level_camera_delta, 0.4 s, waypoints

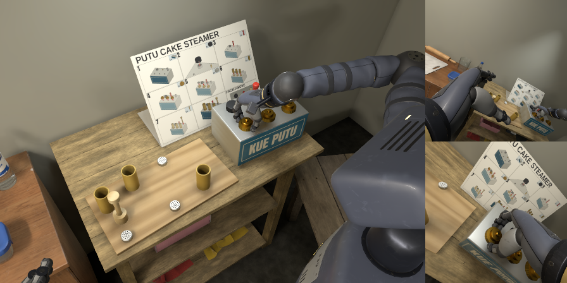R 113 725 720, 0 100 0, -64 0 77, 38, tips 15 21 124, 24 73 125, 6 73 125, -10 42 57, -22 41 51. L -160 459 147, 37 32 87, 89 16 -43, 96, tips 15 12 123, 21 -106 124, 4 -106 125, -13 -107 122, -28 -104 102. Camera 859, 1 75 66, 100 -2 0

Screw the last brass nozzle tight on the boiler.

R500500500500598499485t503527492i498486497m500486495r501499500l500500500 L499501500500500500500
